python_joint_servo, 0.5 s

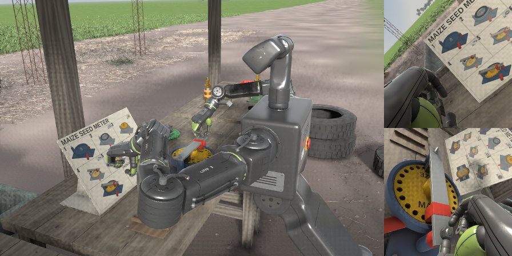R joints 105 80 -112 98 125 -57 -58, 434 -350 101, 3 6 -100, 45 89 6, 13, tips 17 28 106, 17 66 107, 6 44 74, -10 40 66, -21 39 59. L joints 94 74 -83 135 53 -70 61, 453 250 201, 26 2 -96, -96 9 -26, 15, tips 17 -26 106, 17 -69 108, 6 -43 74, -10 -40 66, -22 -39 60. Torso joints 378. Base. Camera -180 1049 714, 40 -85 -35, -91 -42 -2
right.servo_j([1.832, 1.402, -1.954, 1.718, 2.187, -0.987, -1.014])
right.gripper.move(0.013)
right.move_thumb(0.017, 0.028, 0.106)
right.move_index(0.017, 0.066, 0.107)
right.move_middle(0.006, 0.044, 0.074)
right.move_ring(-0.010, 0.040, 0.066)
right.move_little(-0.021, 0.039, 0.059)
left.servo_j([1.646, 1.289, -1.456, 2.356, 0.920, -1.225, 1.069])
left.gripper.move(0.015)
left.move_thumb(0.017, -0.026, 0.106)
left.move_index(0.017, -0.069, 0.108)
left.move_middle(0.006, -0.043, 0.074)
left.move_ring(-0.010, -0.040, 0.066)
left.move_little(-0.022, -0.039, 0.060)
torso.move(0.378)
base.move(0.000, 0.000, 0.000)

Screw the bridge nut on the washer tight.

right.servo_j([1.675, 1.038, -1.832, 1.271, 2.360, -1.669, -1.911])
right.gripper.move(0.006)
right.move_thumb(0.017, 0.033, 0.106)
right.move_index(0.017, 0.061, 0.107)
right.move_ring(-0.010, 0.040, 0.065)
right.move_little(-0.021, 0.040, 0.059)
left.servo_j([1.648, 1.290, -1.455, 2.357, 0.922, -1.226, 1.069])
left.move_ring(-0.010, -0.041, 0.065)
left.move_little(-0.021, -0.039, 0.059)
